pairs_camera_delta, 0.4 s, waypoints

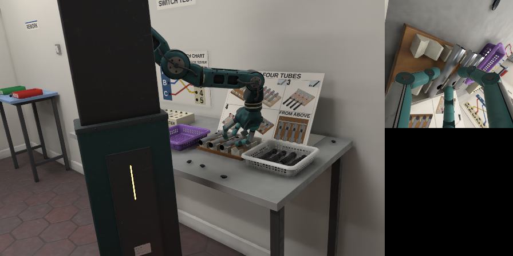R 153 34 1203, -39 61 69, -60 -74 31, 38, tips 0 -28 153, 24 14 153, -23 13 152. Base. Camera 458, -8 -95 -29

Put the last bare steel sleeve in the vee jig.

position x=+6 y=-53 z=+28 rotation rx=+5.2 ry=+16.4 rz=+7.0 grip=+4 thumb thumb_x=+0 thumb_y=-1 thumb_z=+0 index index_x=+1 index_y=+0 index_z=+0 middle middle_x=-2 middle_y=+1 middle_z=+1 | base forward=+0 left=+0 turn_left=+0.0
